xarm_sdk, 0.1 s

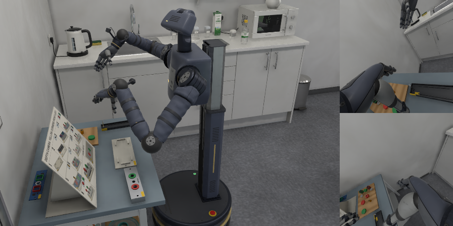R 469 -278 292, 24 73 -64, 76 -55 -35, 96, tips 15 -12 123, 21 106 124, 4 106 125, -13 107 122, -28 104 102. L 471 2 169, 12 -24 -96, -60 75 -26, 96, tips 15 12 123, 21 -106 124, 4 -106 125, -13 -107 122, -28 -104 102. Base. Camera 444 1485 897, -18 -86 -48, -98 22 -2
right.set_servo_cartesian([469.4, -278.0, 291.6, -151.2, -43.5, 33.0])
right.set_gripper_position(850)
right.move_thumb(14.9, -12.0, 123.1)
right.move_index(21.1, 105.6, 124.2)
right.move_middle(3.9, 106.3, 125.3)
right.move_ring(-12.6, 106.7, 121.6)
right.move_little(-28.2, 104.3, 102.2)
left.set_servo_cartesian([471.3, 2.2, 169.0, -164.6, -3.3, -142.4])
left.set_gripper_position(850)
left.move_thumb(15.0, 12.0, 123.1)
left.move_index(21.1, -105.6, 124.2)
left.move_middle(4.0, -106.2, 125.3)
left.move_ring(-12.6, -106.9, 121.5)
left.move_little(-28.1, -104.4, 102.2)
base.move(0.0, 0.0, 0.0)

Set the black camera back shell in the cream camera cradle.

right.set_servo_cartesian([469.3, -277.7, 292.0, -151.2, -43.5, 33.0])
left.set_servo_cartesian([453.4, -25.9, 145.6, -168.0, 5.1, -153.0])
